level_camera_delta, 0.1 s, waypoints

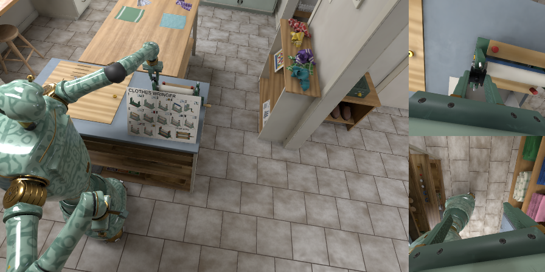R -285 947 203, 0 100 0, 12 0 -99, 110. L -222 1023 1069, 0 100 0, 99 0 -13, 31. Base. Camera 1219, 7 84 54, 100 -9 0

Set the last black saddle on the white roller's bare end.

R499500500500500501500 L500505500499500500469 B500500500
